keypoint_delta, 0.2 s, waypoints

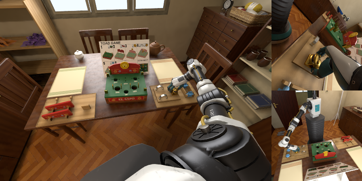R 309 637 541, -2 99 14, -99 0 -17, 40, tips 15 20 124, 23 75 125, 6 76 125, -10 40 62, -21 39 56. Base. Head -30 48. Camera 684, 1 77 64, 100 -1 0

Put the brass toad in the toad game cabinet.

R499500500485500497518500503t502528492i499487497m499485496r500500497l500500498 B500500500 E501500
